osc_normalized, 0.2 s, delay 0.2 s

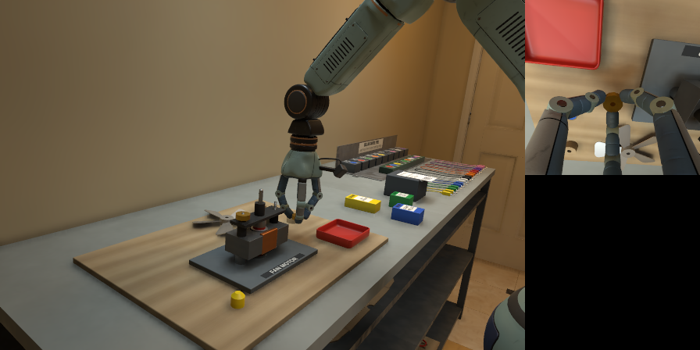R 479 -14 67, -2 0 -100, 39 92 -1, 22, tips 0 -19 146, 17 9 147, -16 9 146. Base. Camera 44 697 353, 59 -77 -24, -78 -62 7

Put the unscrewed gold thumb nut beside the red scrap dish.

[-0.004, 0.002, -0.069, -0.001, 0.009, -0.018, 0.90, 0.000, -0.019, 0.013, 0.023, 0.019, 0.018, -0.026, 0.016, 0.018, 0.000, 0.000, 0.000]
